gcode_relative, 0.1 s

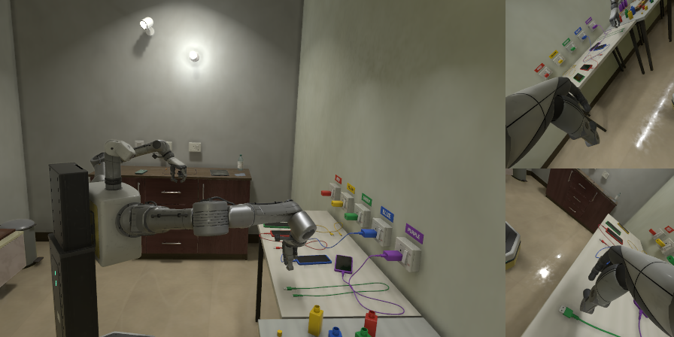R 510 -570 73, 0 1 -100, 55 84 0, 9, tips 17 33 122, 18 69 123, 7 47 80, -11 43 71. L 541 370 204, 4 -7 -100, -50 86 -8, 12, tips 16 -31 123, 18 -70 124, 7 -47 80, -11 -43 71. Base. Camera -383 -1406 690, 63 75 -19, 77 -63 4

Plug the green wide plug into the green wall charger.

T1 G91 G1 X-1.9 Y-10.8 Z-7.0 A-0.2 B0.1 C-0.2 S8.8
